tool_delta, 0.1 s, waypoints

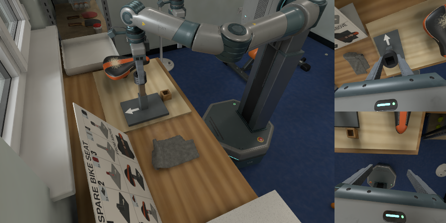R 44 542 1069, 0 100 0, -27 0 96, 128. L -115 534 725, 0 100 0, -22 0 97, 50. Base. Camera 747, 0 72 70, 100 0 0

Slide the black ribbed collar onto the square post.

R500500500500500500500 L500500503500500500490
